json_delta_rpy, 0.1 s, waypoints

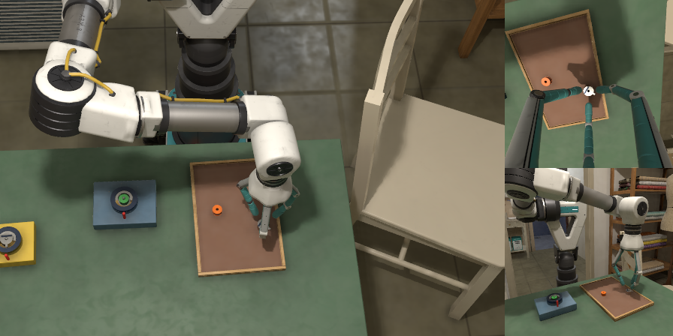R 479 116 55, 0 0 -100, 62 78 0, 33, tips 0 -23 199, 20 12 200, -20 11 200. Camera 1137 -8 1550, -46 6 -89, 3 100 5

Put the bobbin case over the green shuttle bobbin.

{"arm": {"position": {"x": 0.1, "y": -0.6, "z": -20.3}, "rotation": {"roll": -0.4, "pitch": 0.0, "yaw": -0.5}, "thumb": {"thumb_x": 0.0, "thumb_y": 0.1, "thumb_z": 0.0}, "index": {"index_x": 0.4, "index_y": -0.2, "index_z": -0.1}, "middle": {"middle_x": 0.3, "middle_y": -0.5, "middle_z": -0.1}}}
